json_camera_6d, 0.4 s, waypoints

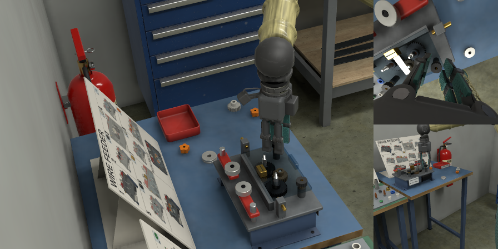R 212 38 1357, 11 79 61, 43 -59 68, 32. Camera 1009, -11 -79 -61
{"arm": {"position": [0.212, 0.038, 1.357], "rotation": [-0.896, -0.189, 0.403, 0.431, -0.590, 0.683], "gripper": 0.032}}

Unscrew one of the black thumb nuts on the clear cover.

{"arm": {"position": [0.212, 0.037, 1.357], "rotation": [-0.529, -0.471, 0.706, 0.842, -0.396, 0.367], "gripper": 0.000}}
